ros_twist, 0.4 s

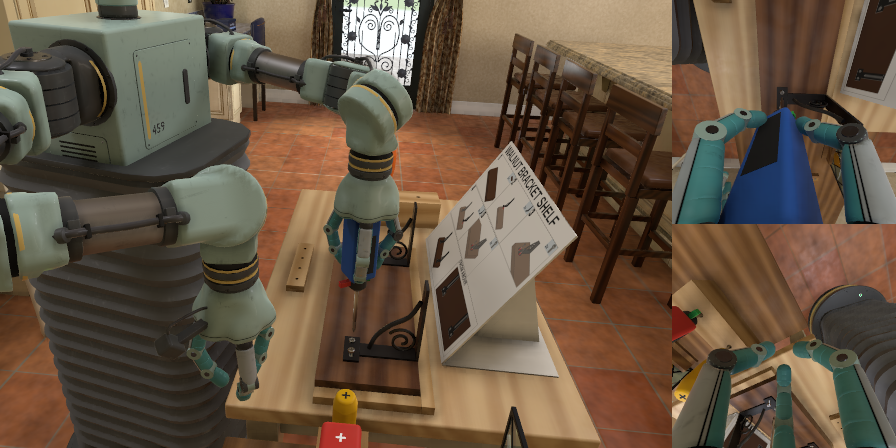R 397 -343 127, 0 0 -100, -67 74 0, 24, tips 0 -20 146, 17 10 146, -18 10 146. L 497 -132 189, 0 0 -100, 72 70 0, 39, tips 0 23 145, 29 -13 145, -22 -16 145. Base. Camera 623 -743 589, -24 85 -47, 96 29 4

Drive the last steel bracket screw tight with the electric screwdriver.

right_twist: {linear: {x: 0.000, y: -0.001, z: 0.000}, angular: {x: 0.01, y: 0.00, z: 0.00}}
right_gripper: {position: 0.024}
right_thumb: {thumb_x: 0.000, thumb_y: 0.000, thumb_z: 0.000}
right_index: {index_x: 0.000, index_y: 0.000, index_z: 0.000}
right_middle: {middle_x: 0.000, middle_y: 0.000, middle_z: 0.000}
left_twist: {linear: {x: 0.004, y: -0.049, z: -0.016}, angular: {x: 0.01, y: -0.02, z: 0.00}}
left_gripper: {position: 0.024}
left_thumb: {thumb_x: 0.000, thumb_y: 0.000, thumb_z: 0.000}
left_index: {index_x: 0.000, index_y: -0.003, index_z: 0.000}
left_middle: {middle_x: 0.001, middle_y: 0.004, middle_z: -0.002}
cmd_vel: {linear: {x: 0.000, y: 0.000}, angular: {z: 0.000}}
